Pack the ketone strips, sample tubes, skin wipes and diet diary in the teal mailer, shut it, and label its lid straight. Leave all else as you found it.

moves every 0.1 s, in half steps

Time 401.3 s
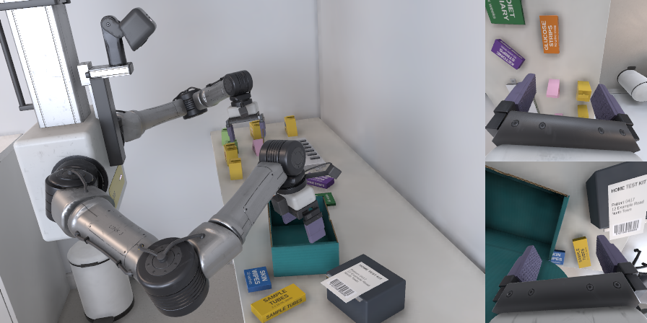C522 R519632456520598506544496410094e458613396 L491621584509599488401510514094e439604649

hold
R500496500 L500496500
R500486500e500486500 L500486500e500486500
R500472500e500472500 L500472500e500472500
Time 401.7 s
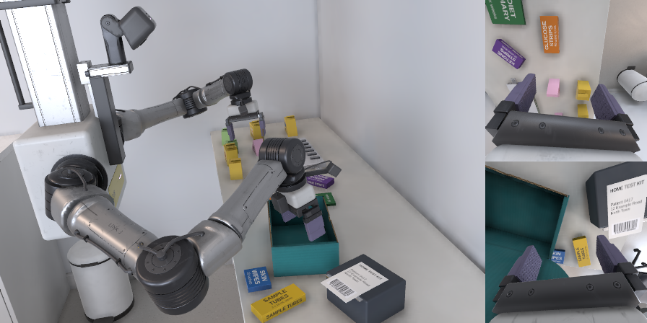C522 R519631456520598506544496410094e458612396 L491620584509599488401510514094e439603649

R500458500e500460500 L500460500e500460500
R500450500e502456502 L500450500e502454498
R500450500e502454502 L500448500e502454498
R502456500e500456500 L500454500e500456500
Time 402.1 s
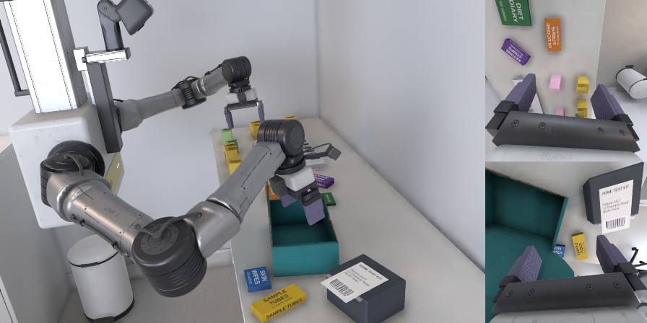C522 R519620456520598506544496410094e458603396 L491609584509599488401510514094e439594649

R500456500e500456500 L500458500e500456500
R500456500e500456500 L500456500e500456500
R500456500e500456500 L500458500e500458500
R500458500e500456500 L500458500e500458500
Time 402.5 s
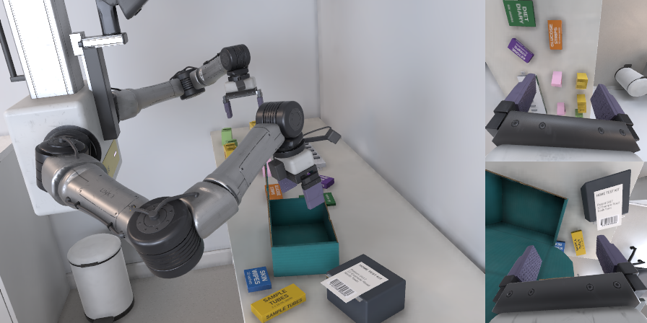C522 R519611456520598506544496410094e458593396 L491600584509599488401510514094e439585649

R500458500e500456500 L500458500e500456500
R500458500e500458500 L500458500e500456500
R500456500e500458500 L500458500e500458500
R500458500e500458500 L500460500e500460500
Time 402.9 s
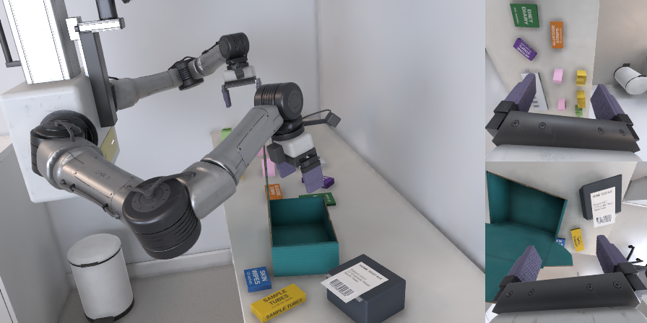C522 R519602456520598506544496410094e458584396 L491591584509599488401510514094e439576649

R500464500e500460500 L500464500e500460500
R500474500e498466498 L500472500e498466502
Re498480500 Le498480502
hold
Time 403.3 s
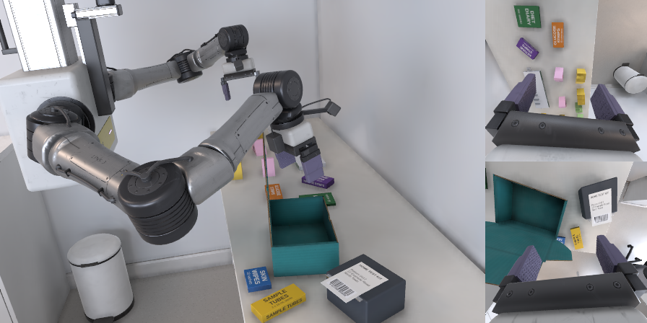C522 R519597456520598506544496410094e458578395 L491586584509599488401510514094e439569649

hold
R500498500
hold
hold
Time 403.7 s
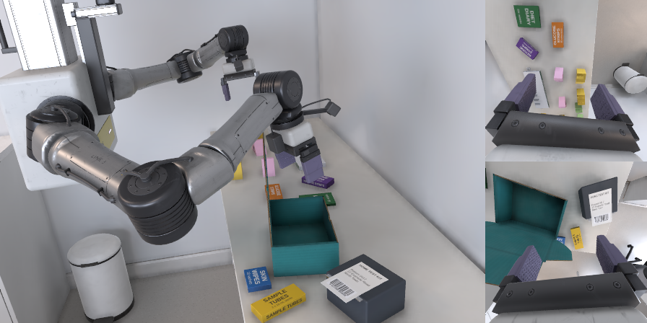C522 R519597456520598506544496410094e458578396 L491586584509599488401510514094e439569649

B500493494
B500478481
B500463467
B501454460
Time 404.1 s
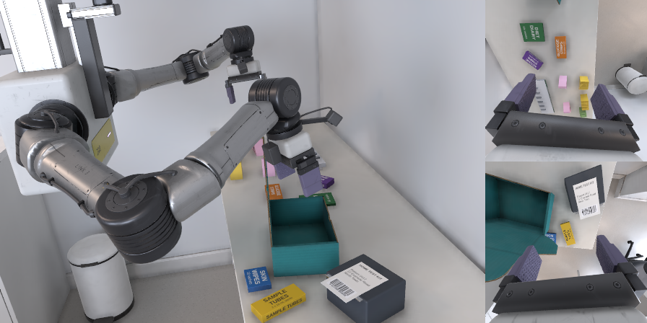C522 R516597437521598504538496408094e453578384 L496586567508599487403510520094e446569639

B503454461
B503464469
B502481483
hold
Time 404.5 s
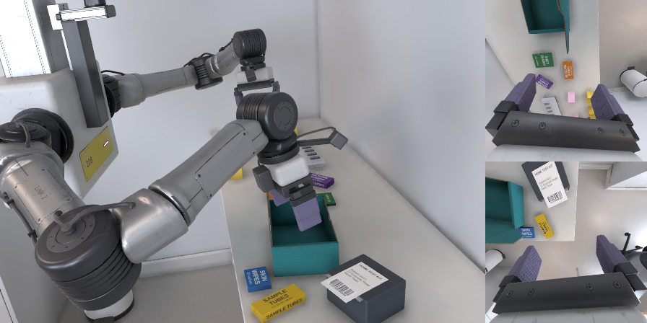C522 R512597412521598502531496405094e443578362 L502587543507599487404510527094e460569616

hold
hold
hold
hold
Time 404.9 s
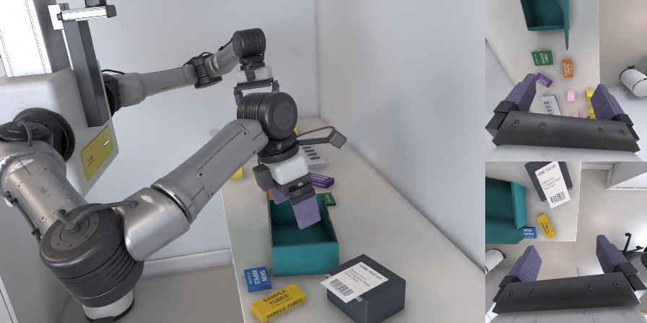C522 R512597414521598503531496405094e443578363 L502586545507599487404510527094e459569617

hold
hold
L500500500502522498500
L500500500504548494500
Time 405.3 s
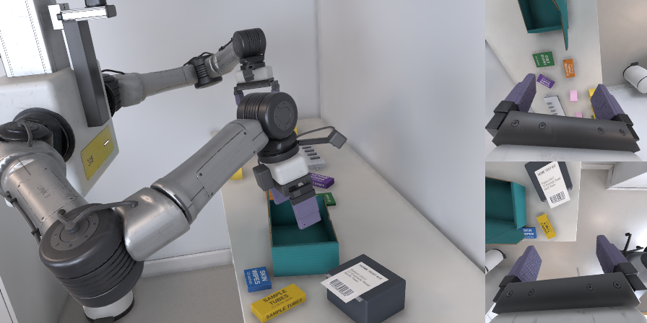C522 R512597414521598503531496405094e443578363 L502586545507599487408511537094e459569617

L500500500506578490500
L500500500507600488500
L500500500507610486500
L500500500507612486500
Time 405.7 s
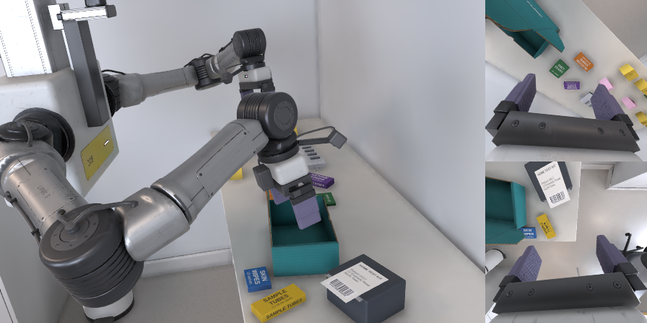C522 R512597414521598503531496405094e443578363 L502586545507599487447515584094e460570616

L500500500507610486500
L500500500507610486500e500496500
L500500500509612484500
L502496500507606486497
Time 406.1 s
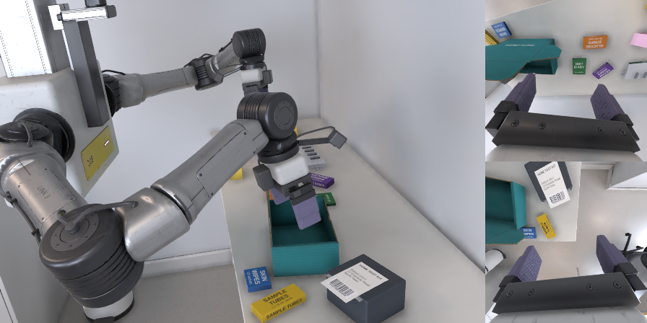C522 R512597414521598503531496405094e443578363 L502586545507599487535510593094e459570617

Re500500500 L514488491506574496500e511484487
Re500498500 L529476485504538504490e523460475
L549460476504524510500e534434456
L561450469505526514483e539414440
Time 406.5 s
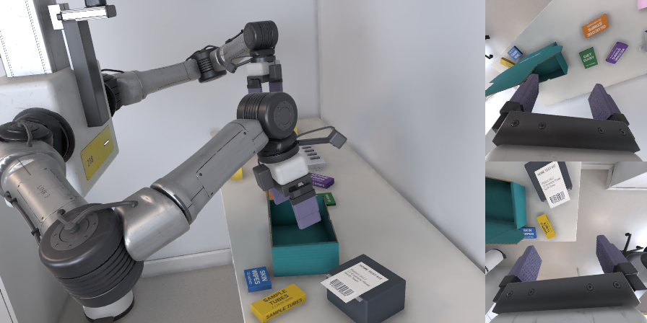C522 R512597414521598503531496405094e443577363 L509580541499599489562509578081e464563611

L568444463505530516500e542404422
L570444463505530518492e540408410
L570448463503530520500e537416398
L568454465501528522492e533428386
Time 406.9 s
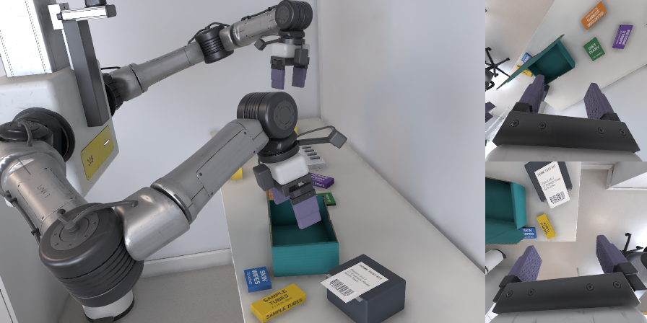C522 R512597414521598503531496405094e443577363 L524569533483598493576517563065e472544593

L563464469499526522500e530448380
L557474469497524522491e530474372
L552500465491526518500e528506379
L548530462486528511496e527530391
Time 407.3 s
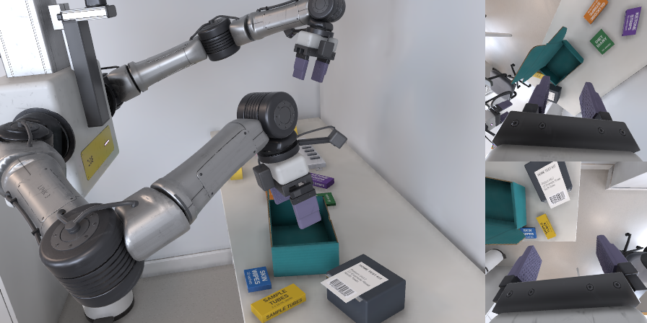C522 R512597414521598503531496405094e443577363 L535566526468595494583531547049e477538567

L532568464482526499500e520544455
L519596469479524489497e511552518
L509610476477520481500e505552560
L505610474477518477497
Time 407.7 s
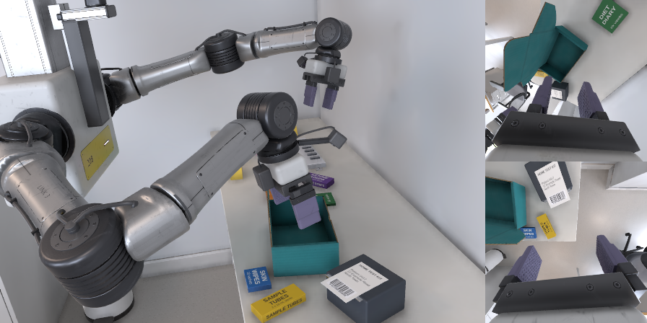C522 R512597414521598503531496405094e443577363 L539585520475595484592529527043e480547565

L503610472477516477500
L503610472477516479497
L501610474475516479500
L501606474475516477497e496562536
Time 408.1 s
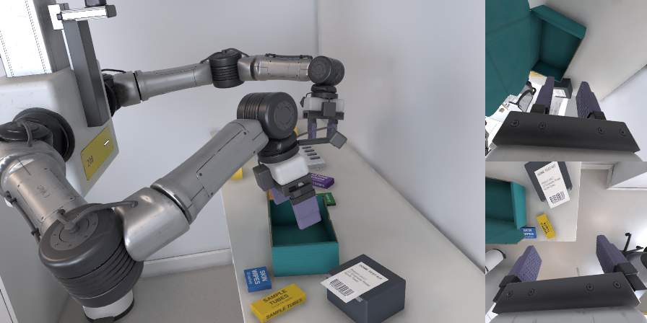C522 R512597414521598503531496405094e443577363 L540607514487595470598518512037e480561576

L503606474477516477500
L503606474477516479500
L503600472479516481500
L501594472483512483500
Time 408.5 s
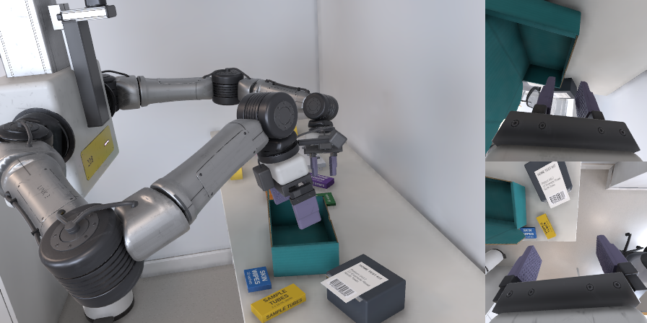C522 R512597414521598503531496405094e443578363 L540629508496590457600504498037e479576579

L501574474489508488500
L499554480494504494497e501528486
L501528486e500512490
hold
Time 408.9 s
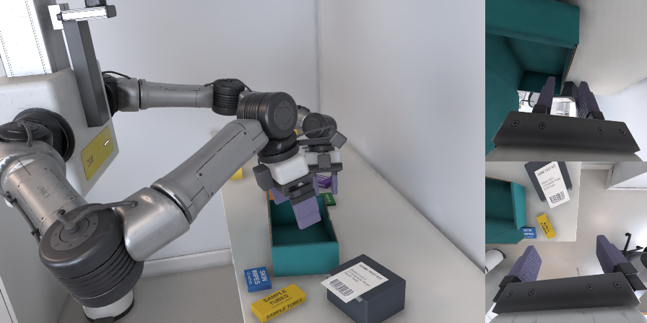C522 R512597414521598503531496405094e443577363 L540638504498588453600500496037e479583577

hold
hold
hold
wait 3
L498514492500500500496
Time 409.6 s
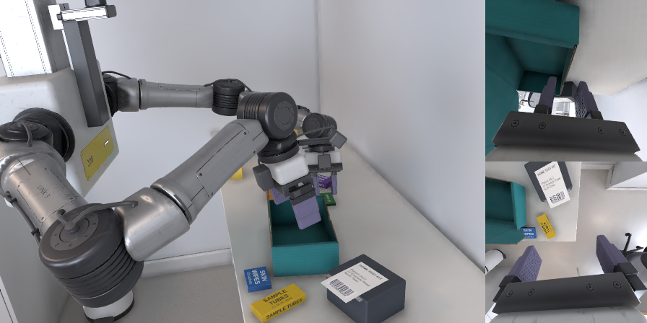C522 R512597414521598503531496405094e443577363 L540638504498588453600500496034e479583577

L497530486500500500490
L495540478
L497540478500498500486
L499536480
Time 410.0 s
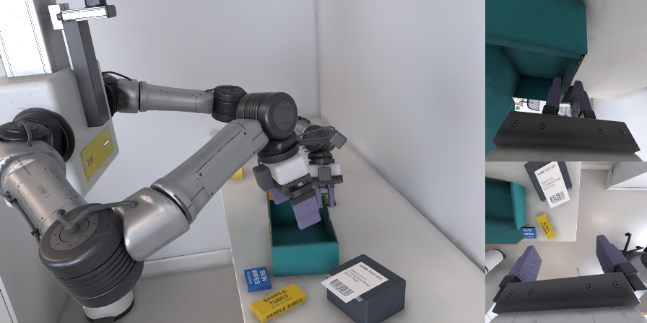C522 R512597414521598503531496405094e443577363 L539646501498588453600500496020e479587573

L501528486
L500514492
L500506498
hold
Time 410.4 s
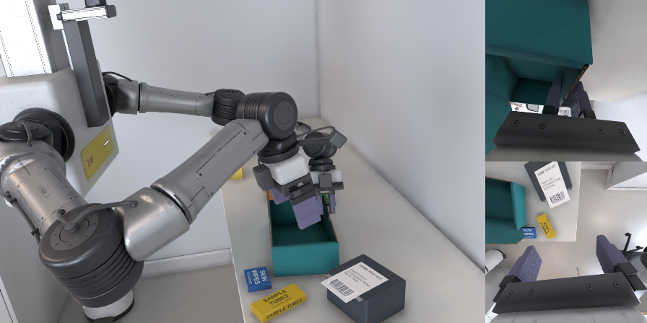C522 R512597414521598503531496405094e443577363 L539650499498588453600500497020e478590571

L500500500500500500480
hold
hold
hold
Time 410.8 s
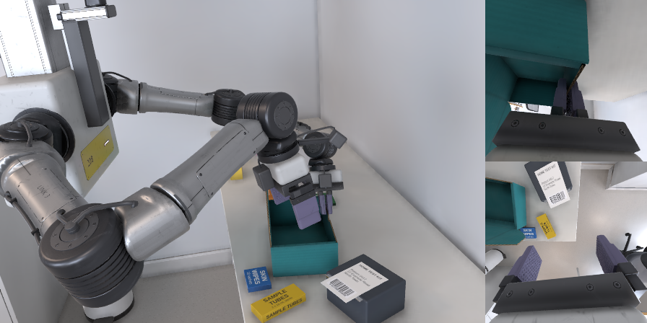C522 R512597414521598503531496405094e443577363 L539649499498588453600500497003e478590571

hold
hold
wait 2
L500500506500494500504
L499500512500484500500
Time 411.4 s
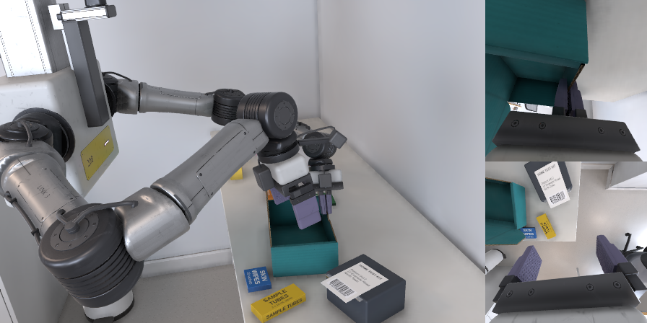C522 R512597414521598503531496405094e443577363 L539649499500588453600500500003e478590571

L497500522500474500500e496486536
L495500526500468500500
L495500526500464500500
L493500524500462500500
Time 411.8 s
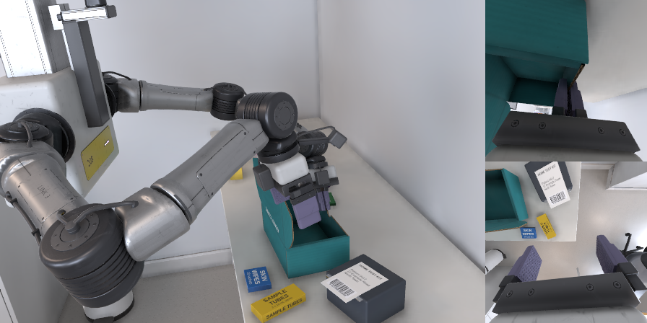C522 R512597414521598503531496405094e443578363 L538649504511588454597500524003e477587580

L491500522500462500500
L489500523500464500500
L487500521500464500500
L487500519500462500500e495478524
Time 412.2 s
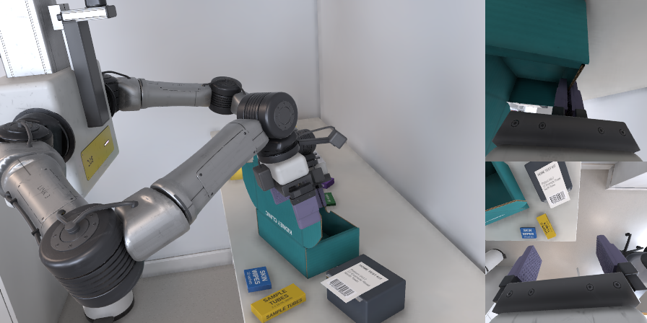C522 R512597414521598503531496405094e443578363 L536650509523588459587499549003e476584587

L485500517498462502500e497478518
L485498517498462502500
L483500515500462500500
L480500511500464500500
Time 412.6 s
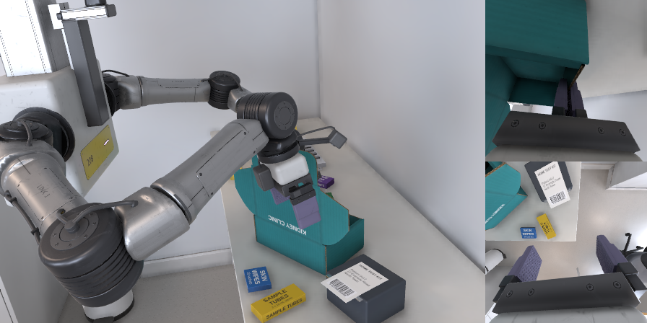C522 R512597414521598503531496405094e443577363 L533650512534588467571499570003e475580591

L480498509500462500500
L480498509500462500500
L480500505498462500500
L480500503498464502500e500504500
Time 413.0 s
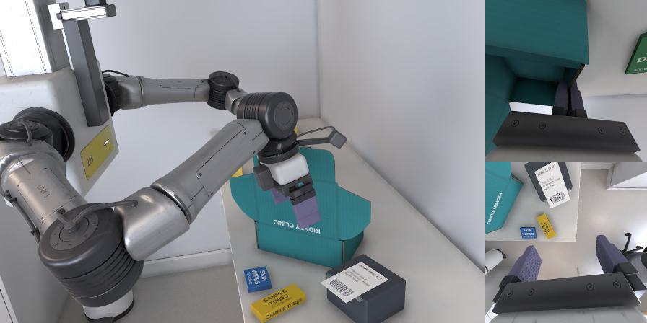C522 R512597414521598503531496405094e443577363 L529649514541588477549500587003e474581593

L478500501500464502500e502504496
L478500499500462500500e502508494
L476500497500462500500e503510488
L476500495500462500500
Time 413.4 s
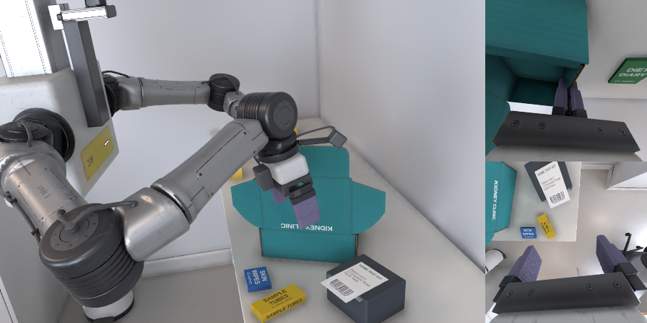C522 R512597414521598503531496405094e443577363 L524649514546588489524500597003e474582591

L476500493500464500500
L478500493500464500500
L477500489500464500500
L477500487500462500500
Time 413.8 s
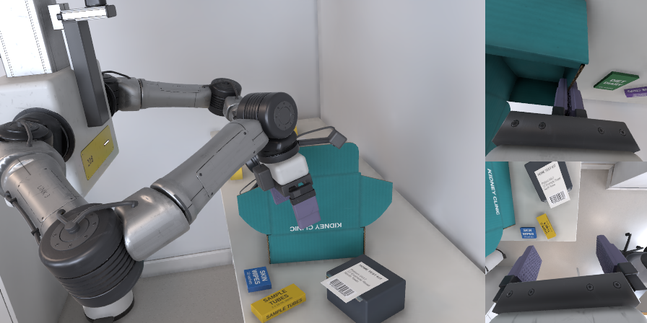C522 R512597414521598503531496405094e443577363 L519649512547588502497500600003e475585587

L477500485500462500500e509510472
L477500483500464500500e510508465
L479500483500464500500
L479500481498464500500
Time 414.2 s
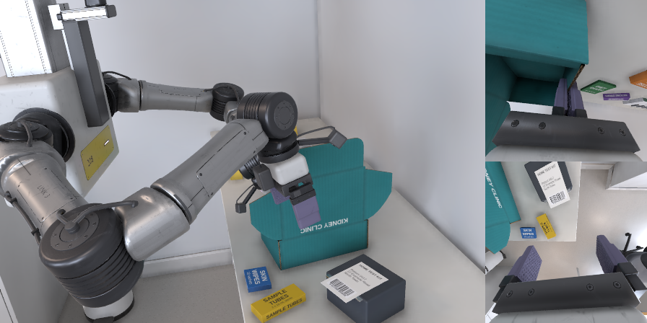C522 R512597414521598503531496405094e443577363 L514649509545588514470500595003e477588581

L481500479500462500500
L483500479500462500500
L485500477500464500500
L485500477500464500500e506510458
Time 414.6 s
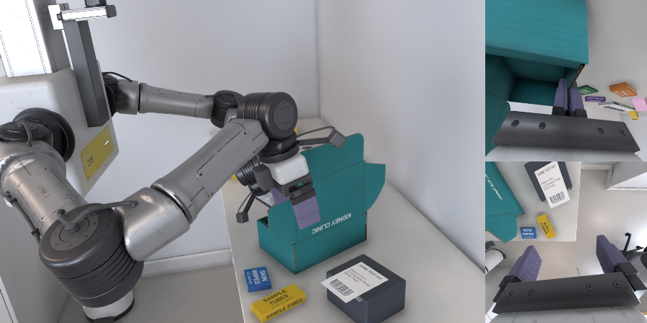C522 R512597414521598503531496405094e443577363 L511649504540588526446500584003e478592572

L487500477500464500500
L489500475500464500500
L491500474500464500500
L491500472500464500500
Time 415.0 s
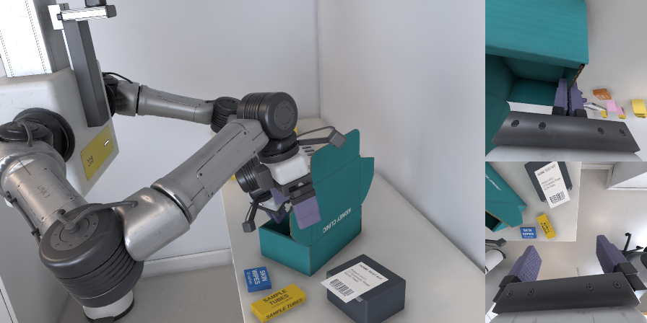C522 R512597414521598503531496405094e443577363 L508649499531588536425500566003e478595563

L495500472500462500500
L497500472500462500500
L499500474500464500500e498508456
L501500474500464500500e498504456
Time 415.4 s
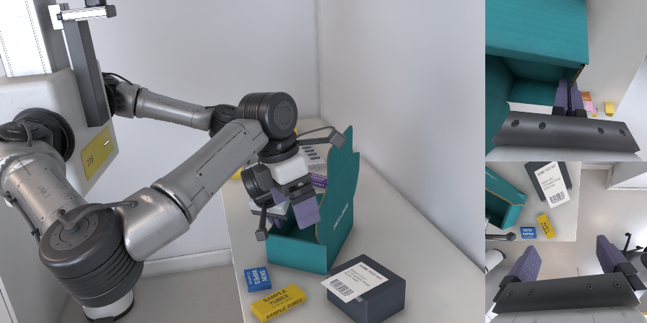C522 R512597414521598503531496405094e443577363 L507649493520588543410499544003e478598553

L503500472500464500500
L503500472500462498500
L505500472500464498500
L507500476500466500500
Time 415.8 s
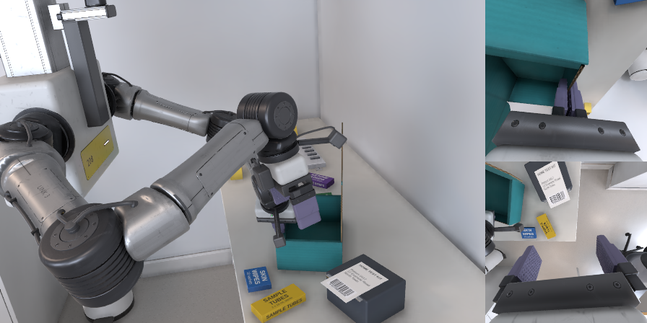C522 R512597414521598503531496405094e443577363 L508649487508588547402500518003e476599543

L507500480500472500500
L505500486500478498500
L502500492
L500500498500496500500
